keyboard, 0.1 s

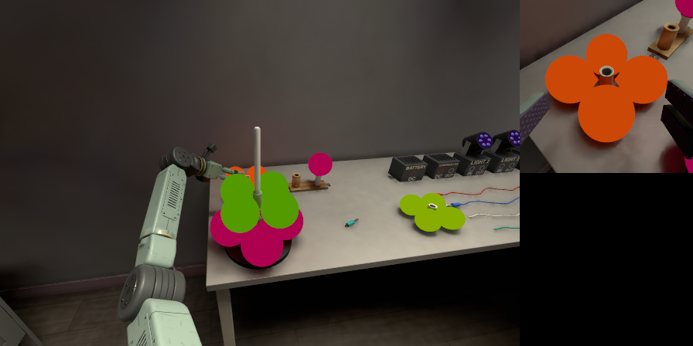R -117 449 781, 52 53 67, 79 0 -62, 111. Base. Head -9 30. Camera 585, 0 50 87, 100 0 0

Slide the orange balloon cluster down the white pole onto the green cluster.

> d1 f3 w2
